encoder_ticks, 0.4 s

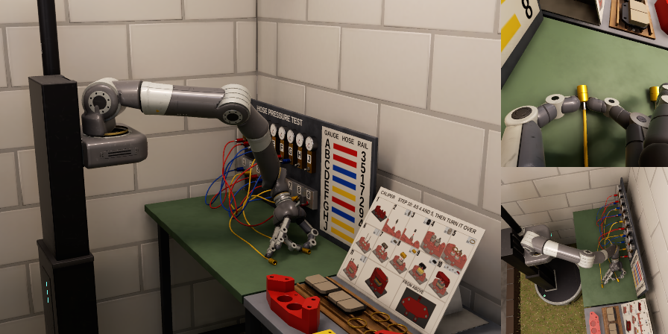R joints 33 88 38 80 98 -90 77, 617 -255 12, -2 -71 -70, -99 -9 12, 9, tips 0 -19 158, 30 121 160, 0 14 160, -30 121 161. Torso joints 986. Base. Camera -509 -1946 830, 47 85 -26, 88 -48 -1
2422,3050,2477,2960,3164,1023,2926,9,0,-19,158,30,121,160,0,14,160,-30,121,161,986,0,0,2048

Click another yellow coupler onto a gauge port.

2454,2975,2475,3080,3143,1038,2948,0,0,-13,155,30,113,166,0,4,156,-30,118,163,986,0,0,2048
